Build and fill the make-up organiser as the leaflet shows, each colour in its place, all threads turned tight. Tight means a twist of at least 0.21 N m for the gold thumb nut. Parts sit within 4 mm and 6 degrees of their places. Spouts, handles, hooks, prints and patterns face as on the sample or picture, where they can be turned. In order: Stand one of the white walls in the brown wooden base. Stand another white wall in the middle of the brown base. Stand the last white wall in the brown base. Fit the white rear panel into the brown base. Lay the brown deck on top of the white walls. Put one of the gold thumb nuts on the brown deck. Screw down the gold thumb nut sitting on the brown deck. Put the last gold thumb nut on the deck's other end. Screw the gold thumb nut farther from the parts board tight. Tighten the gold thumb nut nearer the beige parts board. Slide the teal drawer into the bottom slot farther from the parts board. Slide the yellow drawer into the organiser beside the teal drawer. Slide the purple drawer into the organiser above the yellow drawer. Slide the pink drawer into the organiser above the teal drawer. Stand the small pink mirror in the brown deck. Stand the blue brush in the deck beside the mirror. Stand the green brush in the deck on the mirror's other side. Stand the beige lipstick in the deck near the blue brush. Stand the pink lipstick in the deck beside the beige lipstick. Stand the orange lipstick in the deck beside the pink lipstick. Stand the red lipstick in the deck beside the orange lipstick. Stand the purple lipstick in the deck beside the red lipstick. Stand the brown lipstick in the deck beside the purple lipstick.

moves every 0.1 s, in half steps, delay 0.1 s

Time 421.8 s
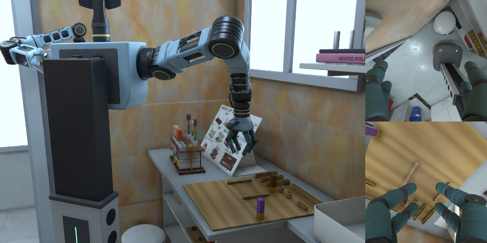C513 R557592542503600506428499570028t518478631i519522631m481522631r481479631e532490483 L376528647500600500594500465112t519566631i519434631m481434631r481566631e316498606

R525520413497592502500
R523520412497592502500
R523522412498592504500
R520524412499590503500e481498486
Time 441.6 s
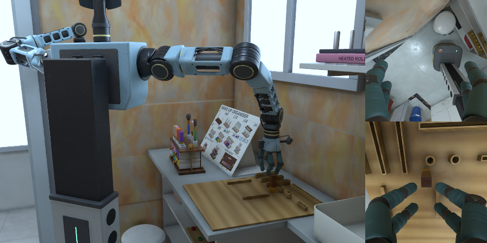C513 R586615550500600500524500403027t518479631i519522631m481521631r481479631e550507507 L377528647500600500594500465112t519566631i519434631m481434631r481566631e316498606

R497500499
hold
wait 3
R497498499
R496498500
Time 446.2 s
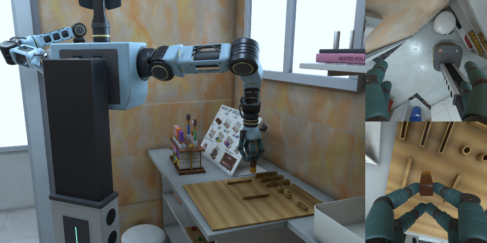C513 R566604564502600500562499421014t518485631i519516631m481505630r481494630e549504505 L376528647500600500594500465112t519566631i519434631m481434631r481566631e316498606

R382434587500426500500
R380440588500426500500
R379444589500424500500
R376450588498424501500
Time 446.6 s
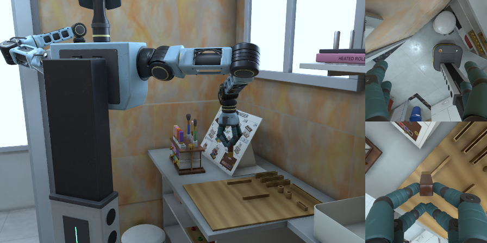C513 R546593579502600500589498455014t518485631i519516631m481505630r481494630e550508509 L376528647500600500594500465112t519566631i519434631m481434631r481566631e316498606

R373456587500424500500
R370464587501428502500e501580613
R369472585501436502500
R370482582500446500500
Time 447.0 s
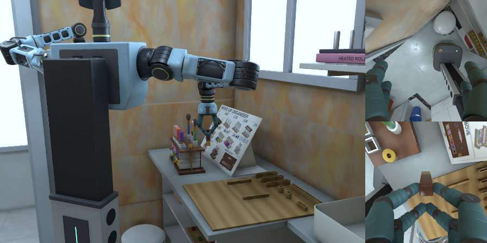C513 R525585594502600500600498498014t518485631i519516631m481505630r481494630e552522524 L376528647500600500594500465112t519566631i519434631m481434631r481566631e316498606

R384498571500464500500
R404512558
R438524537
R467528519
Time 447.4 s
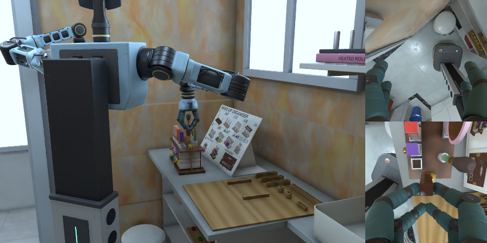C513 R505584608503600500597498523014t518485631i519516631m481505630r481494630e548533545 L376528647500600500594500465112t519566631i519434631m481434631r481566631e316498606

R487522506
hold
hold
hold
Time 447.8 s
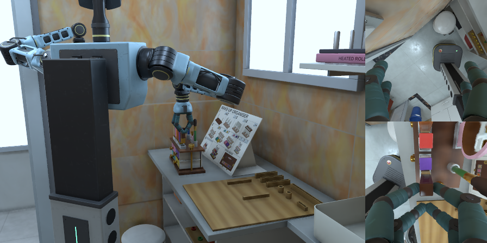C513 R501588611502600500597498523014t518485631i519516631m481505630r481494630e545536549 L376528647500600500594500465112t519566631i519434631m481434631r481566631e316498606

hold
hold
hold
R501498494
hold
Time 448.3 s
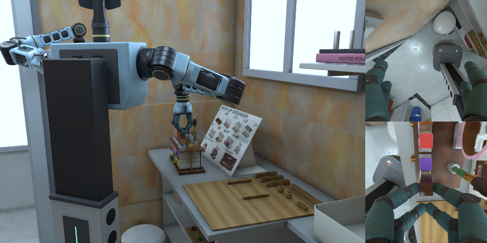C513 R501588611502600501597498523014t518485631i519516631m481505630r481494630e546536549 L376528647500600500594500465112t519566631i519434631m481434631r481566631e316498606

hold
hold
R502500499
R499504498
R499508498503500501500
